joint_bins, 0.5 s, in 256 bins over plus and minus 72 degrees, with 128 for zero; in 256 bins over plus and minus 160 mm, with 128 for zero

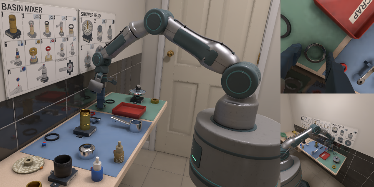R joints 30 58 71 7 54 -39, 620 -318 24, 0 11 -99, -8 99 11, 68. Torso joints 169. Base. Camera 396 845 472, 1 -95 -30, -100 -3 7

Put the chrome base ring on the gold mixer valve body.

128 130 128 128 126 128 193 128 128 128 128
